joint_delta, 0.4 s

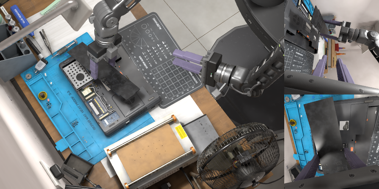R joints -5 49 -16 66 2 50 71, 705 -231 129, 27 14 -95, -94 -17 -29, 72. L joints -33 39 -28 132 -55 -68 -97, 498 -88 203, 47 -87 -18, -19 -29 94, 30. Torso joints 524. Camera 918 375 1568, -17 -29 -94, -81 58 -3

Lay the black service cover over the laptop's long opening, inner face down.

R468650437313489524667496 L488458495545497507488500
